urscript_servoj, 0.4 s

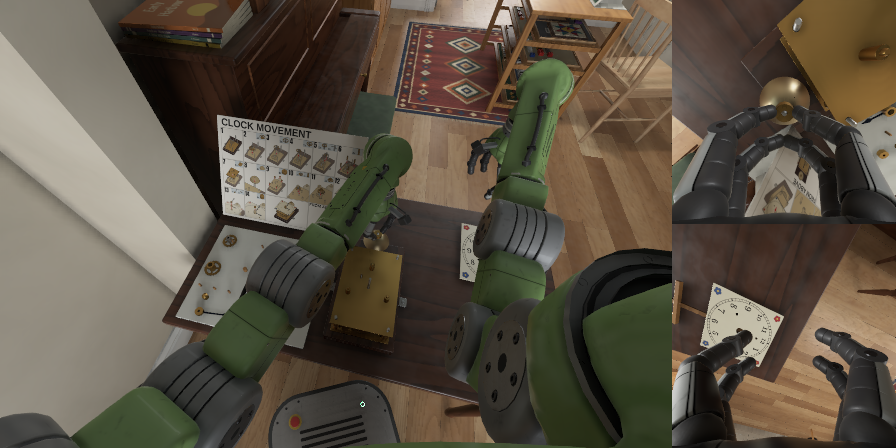R joints 35 23 66 23 58 -145 23, 521 -501 204, 0 0 -100, 100 0 0, 69, tips 18 -43 146, 18 43 147, -18 43 147, -18 -43 147. L joints -44 36 42 17 40 -118 20, 499 -206 112, 0 0 -100, -45 89 0, 14, tips 18 15 146, 18 -15 146, -18 -5 142, -18 5 142. Torso joints 699. Base. Camera 105 -19 754, 55 -12 -82, -21 -98 0
servoj([0.6028, 0.3931, 1.1468, 0.4036, 1.0051, -2.5248, 0.4015]) # right
rq_move(115) # right
set_thumb([0.018, -0.043, 0.146]) # right
set_index([0.018, 0.043, 0.147]) # right
set_middle([-0.018, 0.043, 0.147]) # right
set_ring([-0.018, -0.043, 0.147]) # right
servoj([-0.7667, 0.6356, 0.7306, 0.3041, 0.6939, -2.0579, 0.3556]) # left
rq_move(226) # left
set_thumb([0.018, 0.015, 0.146]) # left
set_index([0.018, -0.015, 0.146]) # left
set_middle([-0.018, -0.005, 0.142]) # left
set_ring([-0.018, 0.005, 0.142]) # left
set_torso([0.699])
set_base([0.000, 0.000, 0.0000])

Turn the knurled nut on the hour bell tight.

servoj([0.6027, 0.3919, 1.1488, 0.4031, 1.0061, -2.5258, 0.4023]) # right
rq_move(114) # right
set_ring([-0.018, -0.044, 0.147]) # right
servoj([-0.7872, 0.7125, 0.5688, 0.4108, 0.7069, -2.0842, -0.5217]) # left
rq_move(255) # left
set_thumb([0.018, 0.003, 0.142]) # left
set_index([0.018, 0.002, 0.139]) # left
set_middle([-0.018, 0.002, 0.140]) # left
set_ring([-0.018, -0.001, 0.140]) # left
set_base([0.000, 0.000, 0.0002])
